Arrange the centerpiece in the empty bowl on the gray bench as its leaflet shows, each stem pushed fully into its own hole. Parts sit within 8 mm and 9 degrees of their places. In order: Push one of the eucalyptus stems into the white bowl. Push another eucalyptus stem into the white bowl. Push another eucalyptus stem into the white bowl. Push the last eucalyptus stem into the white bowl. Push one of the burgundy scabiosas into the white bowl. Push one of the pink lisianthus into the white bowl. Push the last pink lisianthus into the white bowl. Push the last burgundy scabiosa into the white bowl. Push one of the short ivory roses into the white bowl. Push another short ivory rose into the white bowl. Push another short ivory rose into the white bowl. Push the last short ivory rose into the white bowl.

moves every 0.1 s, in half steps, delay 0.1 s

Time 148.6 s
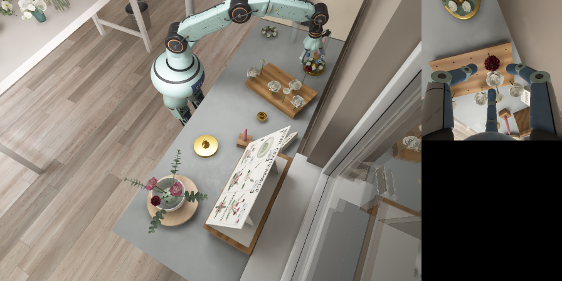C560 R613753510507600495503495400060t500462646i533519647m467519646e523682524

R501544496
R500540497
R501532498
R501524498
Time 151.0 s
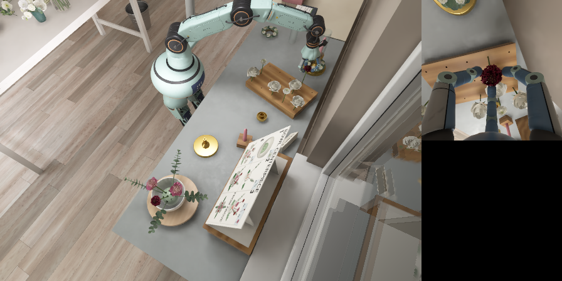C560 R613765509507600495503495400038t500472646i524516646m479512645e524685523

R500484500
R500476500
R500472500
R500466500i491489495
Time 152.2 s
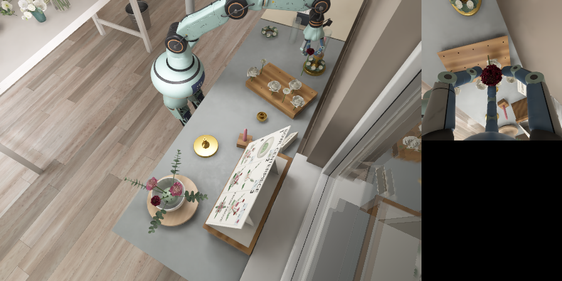C560 R605728505507600497504496400038t500472646i525515646m479512645e515670522

R413426460505498503500
R406436453505498503500
R401446449502498504500
R399454445502498504500
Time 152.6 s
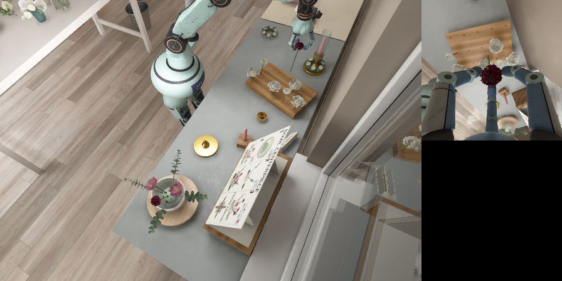C560 R587715497505600500505500400038t500472646i525515646m479512645e502658520

R397462444502498504500i491489496m504496498
R395468440502498504500
R395472437501498506500
R398478437499498504500
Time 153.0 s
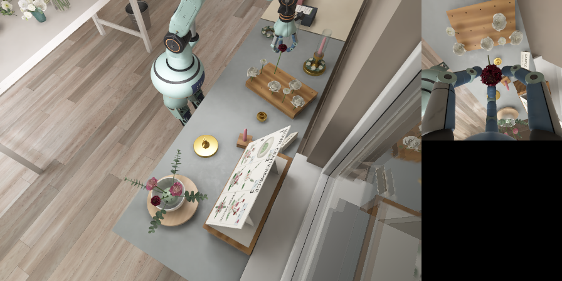C560 R564707484504600502507501400038t500471646i525514646m479512645e484646518

R399484435499498504500
R397486434499498504500
R395488430
R397492427498498503500
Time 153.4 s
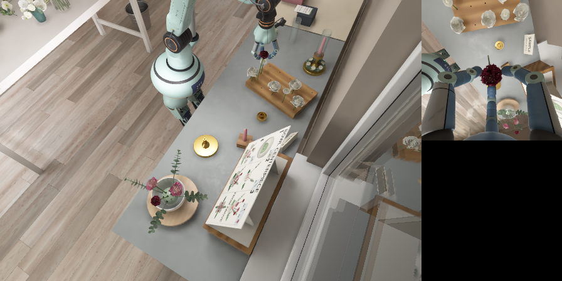C560 R539703468502600502508502400038t500471646i525514646m479512645e468639519

R400494426
R401496425495498504500
R401500425495496504500
R401502422493496503500
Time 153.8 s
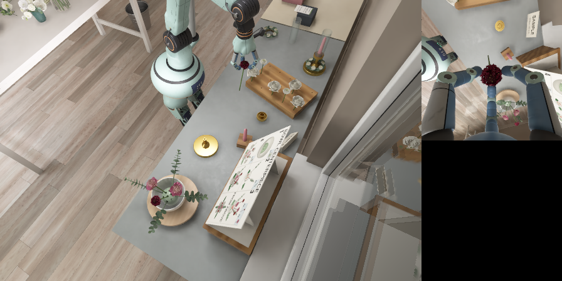C560 R520702454501600500510500400038t500471646i525514646m479512645e462637519

R403506419493498503500
R404508417492498504500
R406510415492498504500
R408512415490498503500
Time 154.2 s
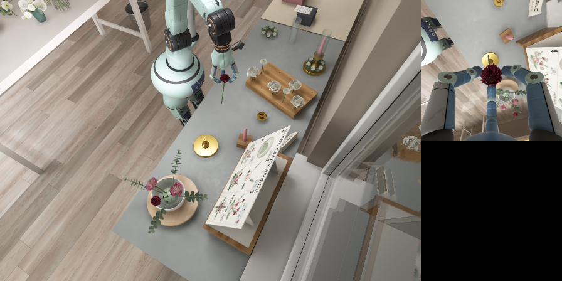C560 R496703435500600496512496401038t500471646i525514646m479512645e458637515

R411514415490498503500
R411516412489500502500
R413520408489500502500
R416524408489498502500m503496499
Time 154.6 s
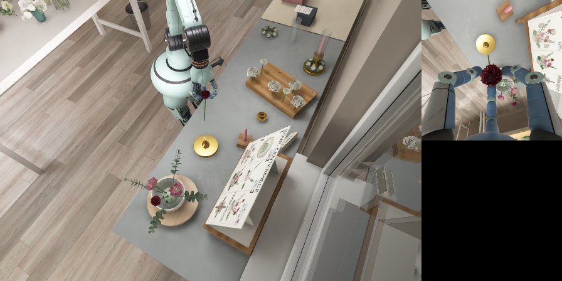C560 R479706418500599490513490401038t500471646i525514646m479512645e456639510

R419528408489498502500
R421530407487498501500
R424534407486498500500
R427540406484498501500
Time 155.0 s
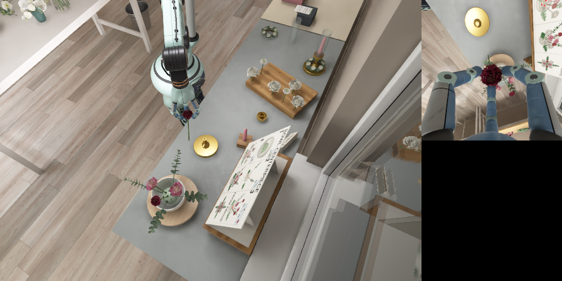C560 R460713396501598481515481403038t500471646i525514646m479511645e452644494

R431546404484498501500
R441550411486498500500
R449554417487500501500
R457556425486500502500
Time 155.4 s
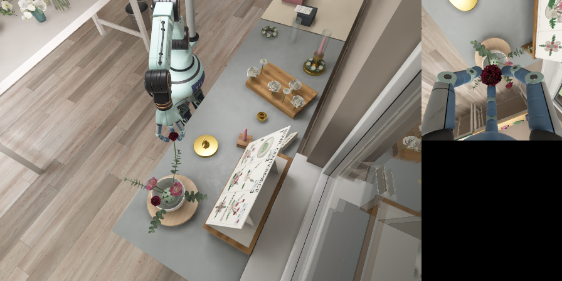C560 R448721379502596473516474405038t500471646i525514646m479511645e449650483

R468554438487498501500
R476550454490498500500
R484544467491500499500
R492536477493500500500
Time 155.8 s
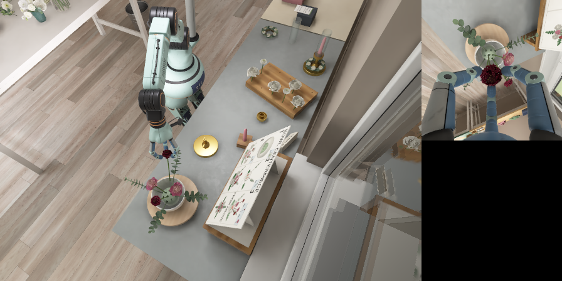C560 R441734366502594466517466407038t500471646i525514646m479511645e445659472

R496526485494500501500
R499518492
R499512494
R500508497498500499500
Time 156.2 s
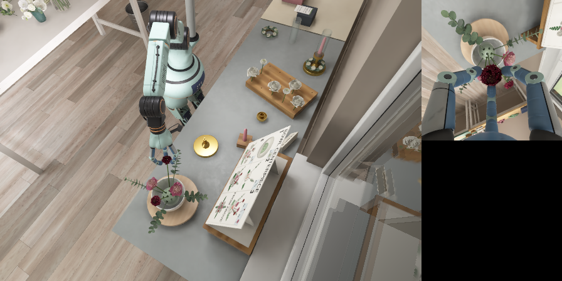C560 R440738363502593464517464408038t500471646i525514646m479511645e445660471

R500506497
hold
R500502500
hold
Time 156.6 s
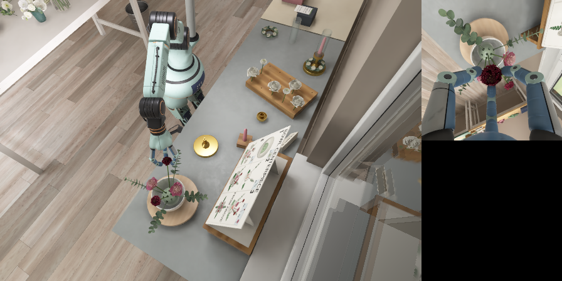C560 R440739363502593463517463408038t500471646i525514646m479511645e445661471

hold
Ri491489496m503497499
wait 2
R497508498
R492516497
R492518494
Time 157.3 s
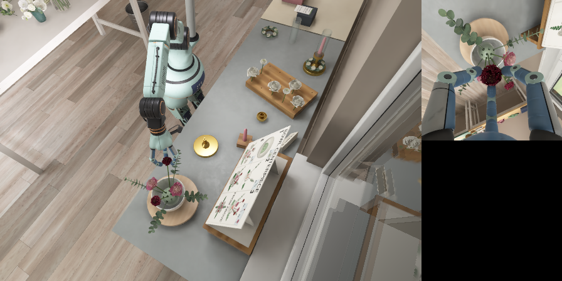C560 R440740363502593463517463409038t500471646i525514646m479512645e444661470

R493516495
R498514496
R500514497
R499514494
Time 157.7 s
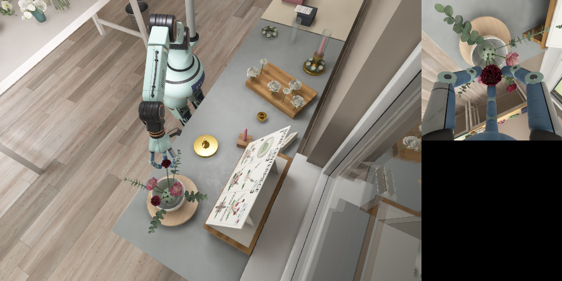C560 R439743362502593463517463408038t500471646i525514646m479512645e444662469

R499514494
R499514494
R499514494
R499514494
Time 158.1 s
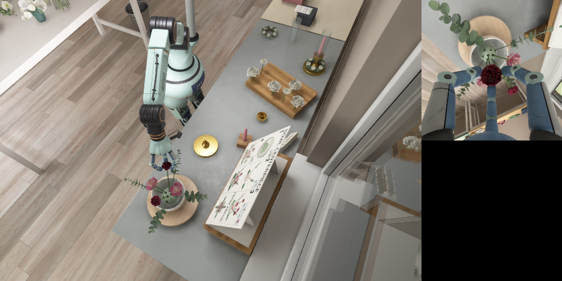C560 R439746361502593463517463408038t500471646i525514646m479512645e444665467

R498514496
R498512496
R498512496
R500510497
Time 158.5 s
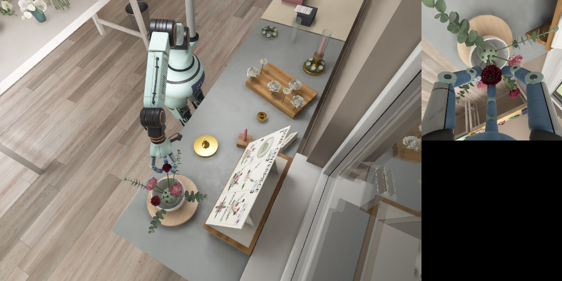C560 R438749360502593463517463408038t500471646i525514646m479512645e443666466

R500508497
hold
hold
hold
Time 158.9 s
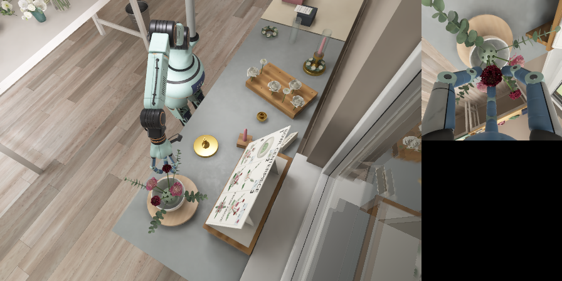C560 R438750360502593463517463408038t500472646i525514646m479511645e443666465

Rt500505499i495494498m501499499
Rt500499500i499500500m501500500
Rt500498500i502501500m498501500
Rt500496500i504502500m497502500
R501502498t500494500i505503500m492504500
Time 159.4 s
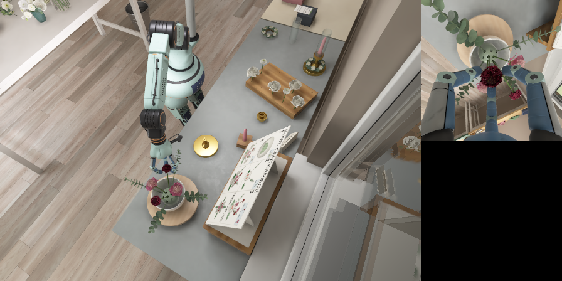C560 R438751359502593463517464408041t500470646i526515646m478512645e443667465

Rt500495500m493504501
Rm494504501
hold
Rt500500501
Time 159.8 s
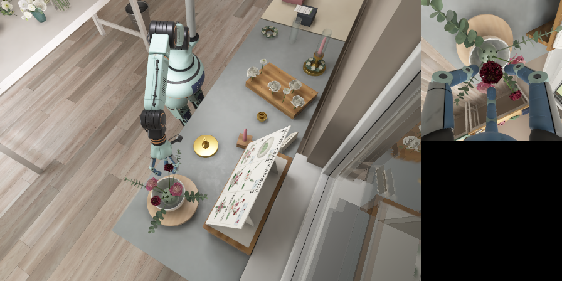C560 R438751359502593463517463408053t500465646i531517646m471516646e443667465

hold
hold
hold
R499490504
R501478508t500494499i505503500m495503500
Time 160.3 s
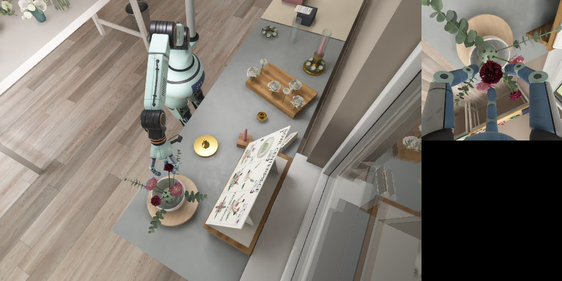C560 R438751359502593463517463408054t500465647i531517646m470517646e443667465

R502468511t500487499i511507500m489507500
R506464516t500488500
R522470531
R544480546
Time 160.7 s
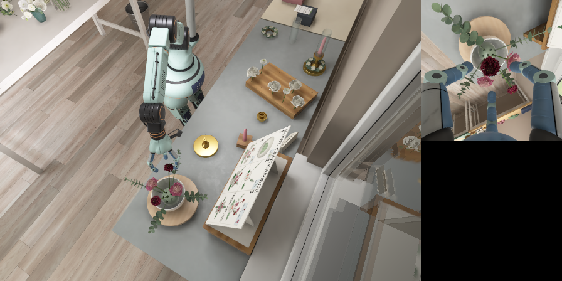C560 R441743364502593463517463409078t500452647i541524647m460523646e445661470

R564484558502500501500
R579486569504502501500
R591488579508504499500
R593492583510504497500
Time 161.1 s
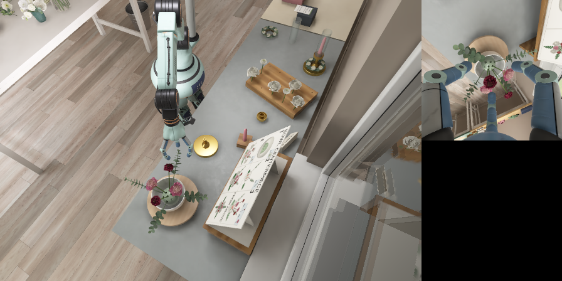C560 R454740376501593464516465408080t500452647i542524646m459524646e450654479

R594494582511504498500
R596496583511506498500
R597498581511506498500
R597500581511506498500
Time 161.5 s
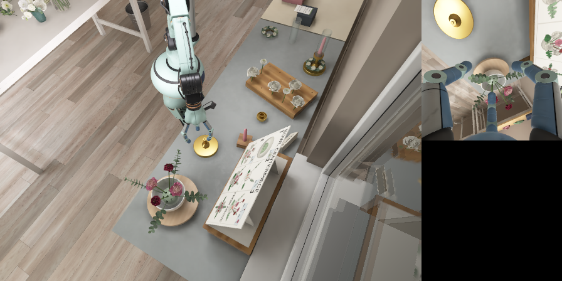C560 R475739395501596471512471405080t500452647i542524646m459524646e457647491

R597504581511506498500
R598506582511506498500
R597506581511506498500
R598506580511506498500
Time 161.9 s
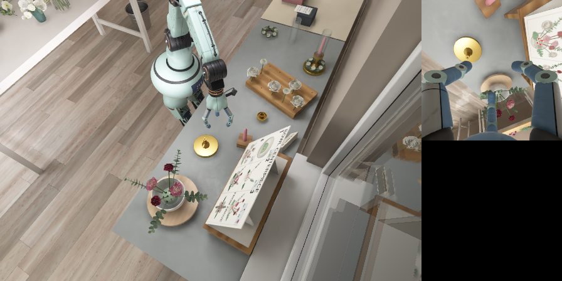C560 R499740416500598478506478403080t500452647i542524646m459524646e465644501

R598508580511506498500
R598512580511506498500
R598514580510506497500
R599514578510506497500
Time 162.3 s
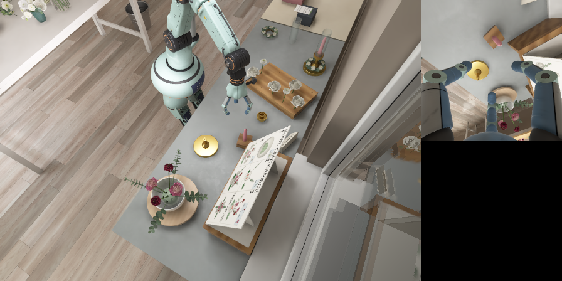C560 R517742431499599484502484401080t500452647i542524646m459524646e469644504

R597514577510506497500
R599516578510508497500
R599520578508508499500
R599520578508506499500
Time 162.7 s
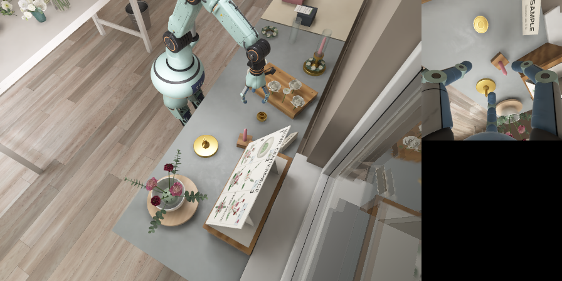C560 R539745449500599490496490401080t500452647i542524646m459524646e478646507

R599522578508506499500
R597524577508506499500
R600526576507506497500
R599528575506506499500
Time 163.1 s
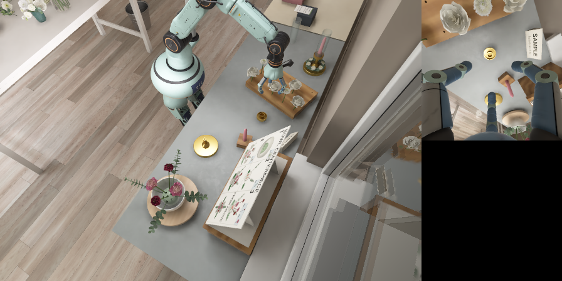C560 R563751468499600495491495401080t500452647i542524646m459524646e493654509

R597530574506506499500
R595530573504506498500
R593532569504506498500
R584532562504506498500
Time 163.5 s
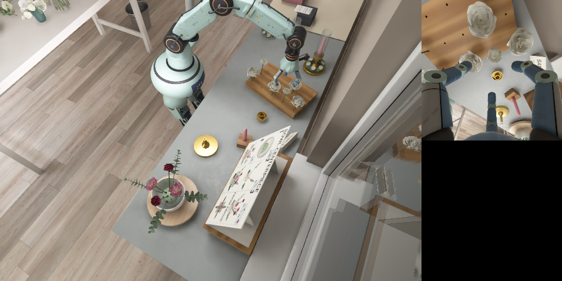C560 R584757484498600498486498401080t500452647i542524646m459524646e508665512

R568528549504504498500
R552524537503504500500
R536518526
R522512513
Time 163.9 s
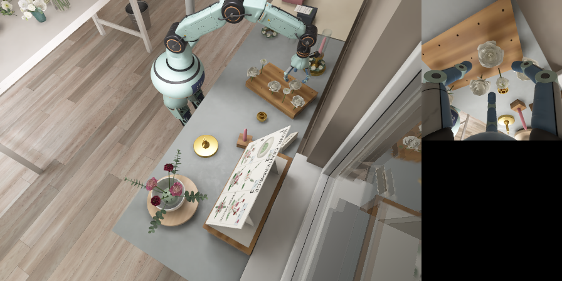C560 R596763493498600500483499401080t500452647i542524646m459524646e517676515

R511508505
R505506503
hold
hold
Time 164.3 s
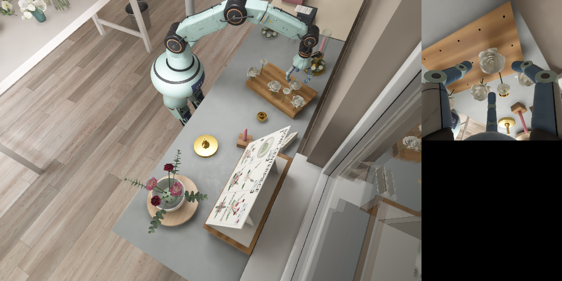C560 R598764494498600500483500401080t500452647i542524646m459524646e518677515

hold
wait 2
R500512500
R502524501
R502534501
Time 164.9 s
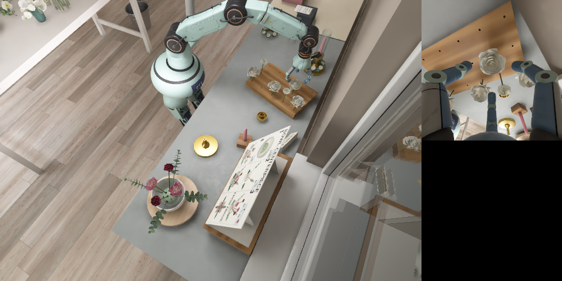C560 R598766494498600500483500401080t500452647i542524646m459524646e518677515

R502538501
R500544500
R500548500
R500540500
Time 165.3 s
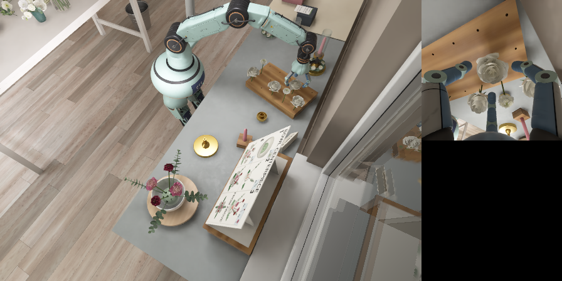C560 R598776495498600500483500401080t500452647i542524646m459524646e521682514

R500534500
R500528500t500504500i495497500m505497500
R500526500t500505500i496498500m504497500
R500522500t500505500i496498500
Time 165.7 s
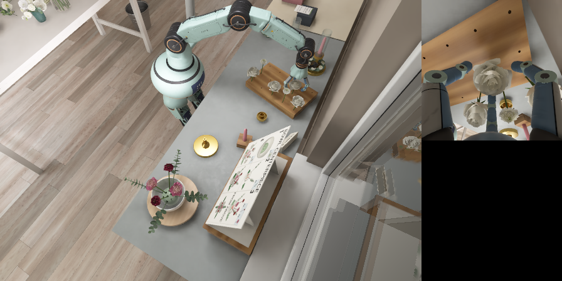C560 R598782495498600500483500401076t500454647i540523646m461523646e522684514

R500520500t500504500i496497500m504497500
R500518500t500504500i496498500
R500516500t500504499i496497499m504498499
R500512500t500505500i496498500m503498500
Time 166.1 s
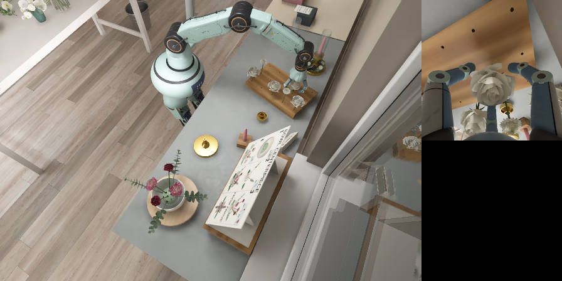C560 R598787495499600500483500401064t500460647i535520646m465520646e523686514

R500512500t500503500m503498500
R500512500t500506499i492496499m508496499
R500512500t500505500i496498500m503498501
R500510500i496498500m503499501
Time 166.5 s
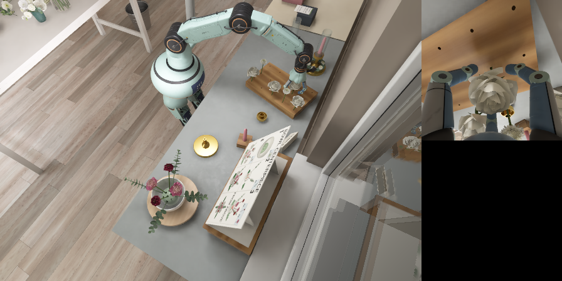C560 R598789494498600500483500401053t500465646i530517646m470517646e523687514

R500510500t500503501i497498501m503499501
R500508500t500504500m504498500
R500506500t500501500i499499500m502499500
Rt500505498i494497498m506496498
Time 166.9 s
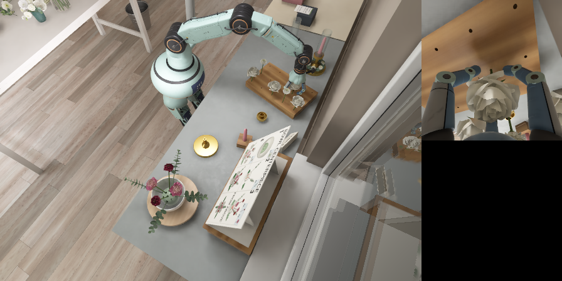C560 R598791494499600500483500401045t500470647i526515647m474515647e524689513

Rt500505500i496497500m504498500
Rt500511500i490494500m510494500
Rt500510501i492495501m508495501
Rt500511500i490494500m510494500
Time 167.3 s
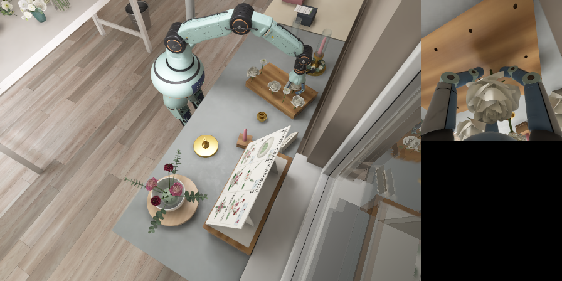C560 R598791494499600500483500401026t500479646i518510647m482511647e524689513

Ri495497500m505497500
Rt500504498i494497497m506496497
Rt500506496i490495494m510494494
Rt500508496i487493493m513493493
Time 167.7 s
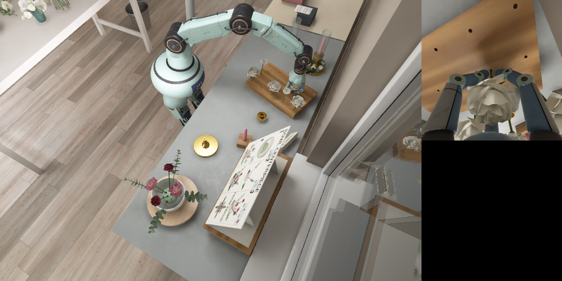C560 R598791494499600500483500401011t500487645i511506645m488506645e524689513

Rt500506497i491495495m510495495
Rt500504498i495497498
Rm505497498
hold
Rt500504499i495498498
R500496500
R500488500
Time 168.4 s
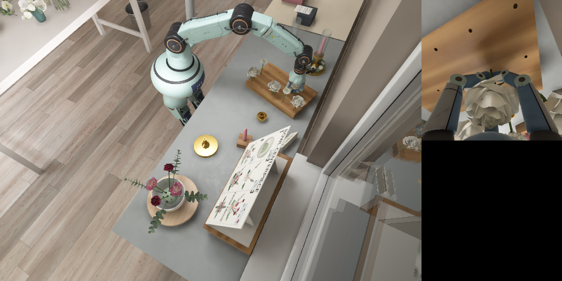C560 R598791494498600500483500401002t500490643i508503643m492504643e524689514

R500480500t500504498
R500474500
R500468500
R500462500
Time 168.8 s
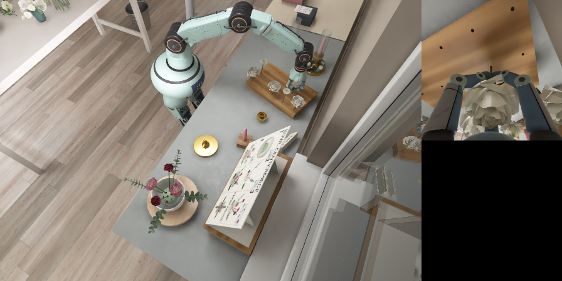C560 R598786494499600500483500401002t500490643i508504643m492504643e523687514

R500452500
R500442500
R496428495
R489412487
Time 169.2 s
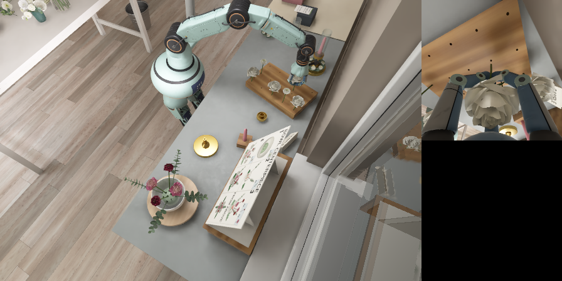C560 R598775494499600500483500401002t500490643i508504643m492504643e521682514

R476402475498502499500
R459402461497504498500
R442408447497504498500
R430424436495504497500
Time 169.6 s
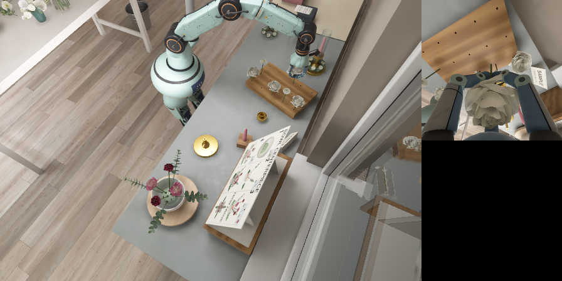C560 R591754488501600498481498402002t500490643i508504643m492504643e512670514

R419438430494504498500
R412450427494506498500
R407462427492506497500
R404470424492504497500t500504498i496498499
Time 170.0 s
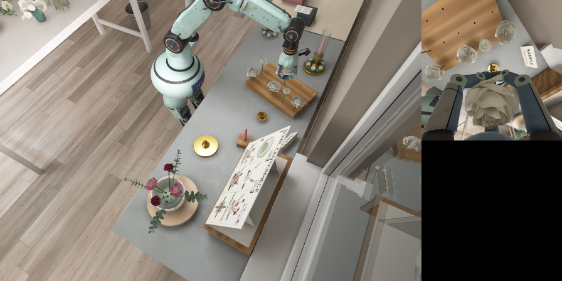C560 R573741472504600494477495403002t500490643i508504643m492504643e497656511

R401476425492504497500
R402482428491506496500
R400488431491506496500
R397490431491506496500
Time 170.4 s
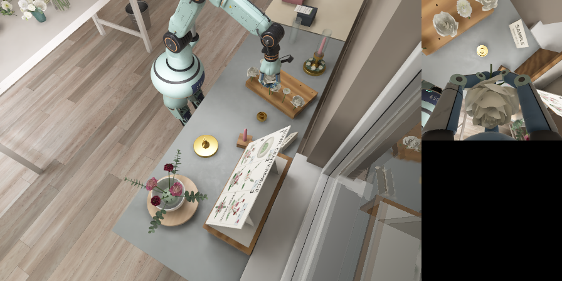C560 R549736454508599487473490404003t500490643i508504644m492504643e478645511

R395494430489504495500
R395496430490504493500
R397498434490506493500
R394500435489506495500
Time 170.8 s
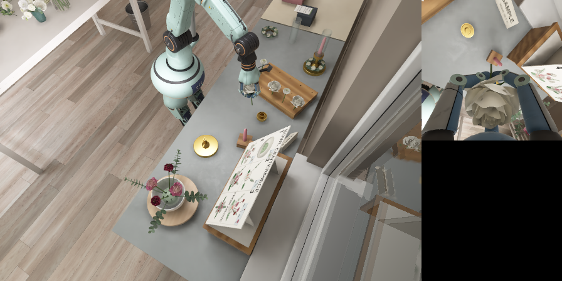C560 R529735440512597481469486406003t500490643i508504644m492504643e469641512

R394504435489506495500
R393506436489506495500
R392508435487504494500i495498498m504496498
R390510437487504494500
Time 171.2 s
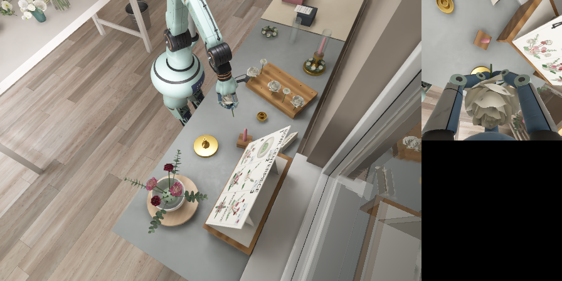C560 R503736424518594472464480409003t500490643i508504644m492504643e459638512

R392510438487506491500
R392512438487506491500
R392516438487506494500
R390518437487504494500
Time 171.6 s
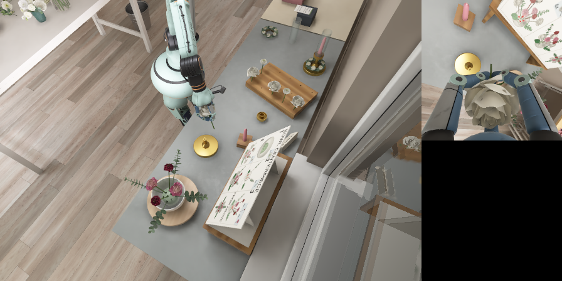C560 R482738412523591464460475412003t500490643i508503643m491503643e455639510

R391520439487504491500
R391522439487506491500
R394524439487504491500
R396528438487504491500
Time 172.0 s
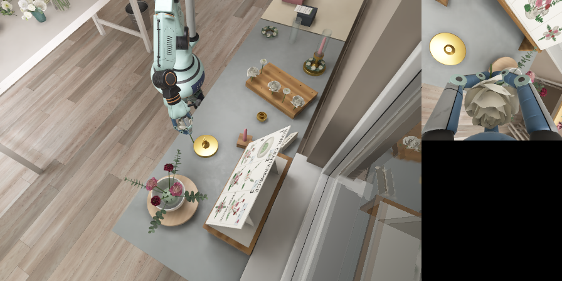C560 R458743398528585456455471416003t500490643i508503643m491503643e449641500

R398532437487504491500
R400538436487504491500
R408544437487504491500
R416548438487504491500
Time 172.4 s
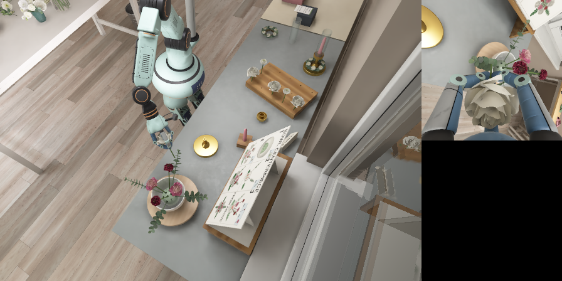C560 R434751382534577447449467420003t500490643i508503643m491503643e435651482

R431552438489504492500
R450556442490502493500
R470554452492502494500
R488548462493502495500
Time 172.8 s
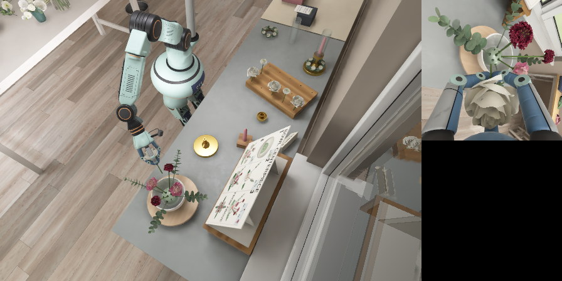C560 R422763370537571441446465424003t500490643i508503643m491503643e425664469

R499540470495502497500t500505497i496498498m505498498
R505530479
R508520486
R506514492
